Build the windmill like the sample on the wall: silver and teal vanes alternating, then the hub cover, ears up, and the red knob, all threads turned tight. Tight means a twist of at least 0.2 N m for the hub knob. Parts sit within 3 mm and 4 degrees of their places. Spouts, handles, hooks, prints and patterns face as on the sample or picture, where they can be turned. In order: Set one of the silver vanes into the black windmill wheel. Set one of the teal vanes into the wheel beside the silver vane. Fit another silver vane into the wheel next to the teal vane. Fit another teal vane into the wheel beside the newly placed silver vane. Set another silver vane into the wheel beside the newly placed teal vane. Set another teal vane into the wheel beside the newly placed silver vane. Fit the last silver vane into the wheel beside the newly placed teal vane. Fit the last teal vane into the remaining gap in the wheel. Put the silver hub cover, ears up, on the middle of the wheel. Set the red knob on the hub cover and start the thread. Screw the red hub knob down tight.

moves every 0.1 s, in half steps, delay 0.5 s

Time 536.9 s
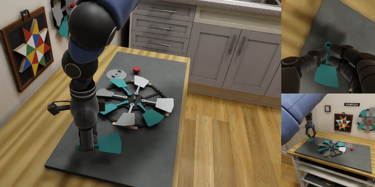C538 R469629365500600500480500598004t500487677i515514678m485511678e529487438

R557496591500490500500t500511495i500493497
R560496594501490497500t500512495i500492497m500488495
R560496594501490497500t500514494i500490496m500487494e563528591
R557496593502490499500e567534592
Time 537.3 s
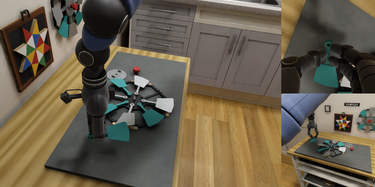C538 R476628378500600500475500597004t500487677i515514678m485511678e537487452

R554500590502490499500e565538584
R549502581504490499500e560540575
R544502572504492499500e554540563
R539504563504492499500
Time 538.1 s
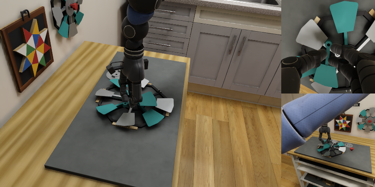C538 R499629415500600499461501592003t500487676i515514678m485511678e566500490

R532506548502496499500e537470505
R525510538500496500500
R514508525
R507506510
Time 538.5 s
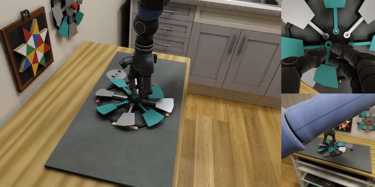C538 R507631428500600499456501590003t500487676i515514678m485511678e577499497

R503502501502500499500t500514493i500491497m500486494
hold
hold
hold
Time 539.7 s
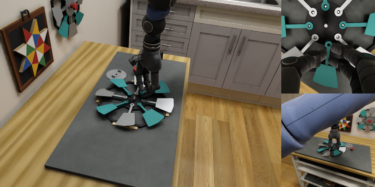C538 R512634437501600500450501587003t500487676i515514678m485511678e584495498

R502508499
R502508499
R502508499
R504508499
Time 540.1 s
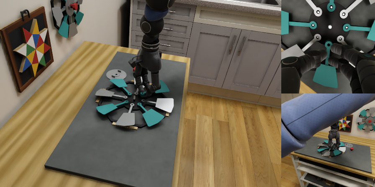C538 R512635436503600500443502582003t500487676i515514678m485511678e582495497

R504504499
R502500499
Rt500514494i500492497m500485493
hold
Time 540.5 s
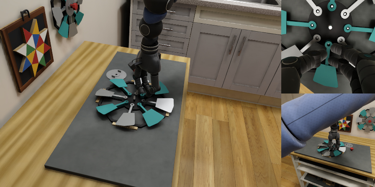C538 R512637436503600500443502582003t500487676i515514678m485511678e580496497

hold
Rt500507497i500496499m500492497
Rt500501500i500500501m500500501
Rt500499500i500502500m500502500
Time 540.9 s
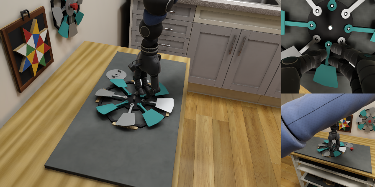C538 R512638436503600500443502582003t500487676i515514678m485511678e580497497

R504500499t500498500i500503500m500503500
Rt500497499i500504499m500503499
Ri500504500
Rm500502500
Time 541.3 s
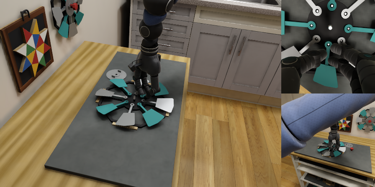C538 R512638436503600500443502582005t500486677i515514678m485511678e580497497

Ri500504501
R502496499
R502492499i500504502
R501488497
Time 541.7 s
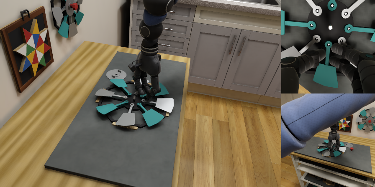C538 R512638436503600500443502582010t500483676i515516677m485514678e580497497

R501480497
R502476499i500499500
R502474499i500498499m500502500
R503478497i500497499
R501484497
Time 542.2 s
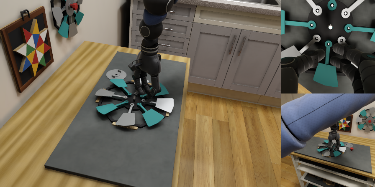C538 R512637436503600500443502582013t500482676i515520679m485515678e580496497

R502490499t500499501
hold
hold
hold
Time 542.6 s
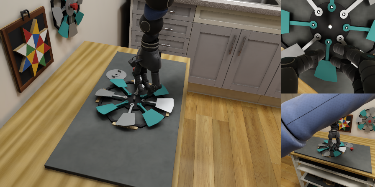C538 R512633436503600500443502582013t500482676i515519678m485517678e582493497

R502494499t500492500i500508500m500509500
R502488499t500483500i500516500m500517500
R504482499t500477500i500523500m500524500
R503478497t500477500i500524500m500524500
R502478499m500516500
R497482503500502500500
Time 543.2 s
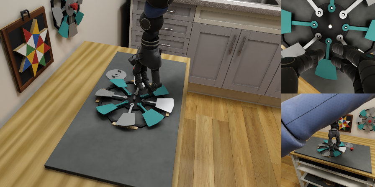C538 R512632436503600500443502582015t500481677i515518678m485517678e583493496

R488490516500512500500
R474496531501526502500
R458496551501540502500
R446496566501552502500
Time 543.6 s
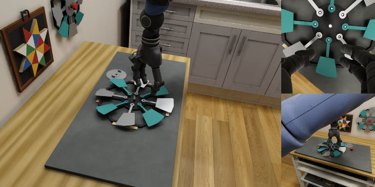C538 R512629436503600500443502582066t500455677i515543678m485544678e584490496

R440496574503558503500
R437498577503560503500
R436498575503560503500
R437500577503560503500
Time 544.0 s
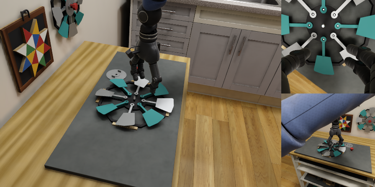C538 R507627441503600500455502589075t500451677i515548678m485548678e585492497

R441504572503556503500
R449508563503548503500
R464510543503534503500
R482510523501520504500
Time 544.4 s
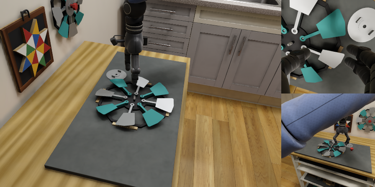C538 R494627457502600499497501600075t500451677i515548678m485548678e583497499

R494504508501510502500
R499500503
hold
hold
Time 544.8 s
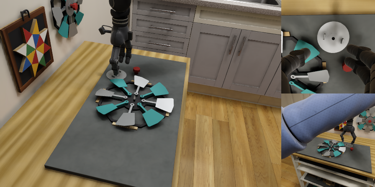C538 R481629472501600499535500594075t500451677i515548678m485548678e579503499

hold
R504498499
R503502497
R503510497
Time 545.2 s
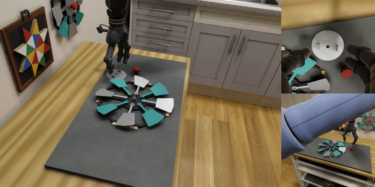C538 R479631474501600499541500591075t500451677i515548678m485548678e578504500

R501518497
R501522497
R503524497
R504522499
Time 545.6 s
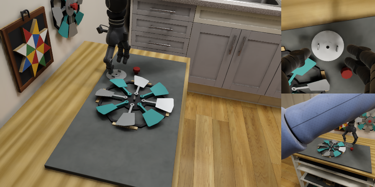C538 R479632474501600499541500591075t500451677i515548678m485548678e578505500

R504520501
R502512499
R502506499
R502500499501498502500
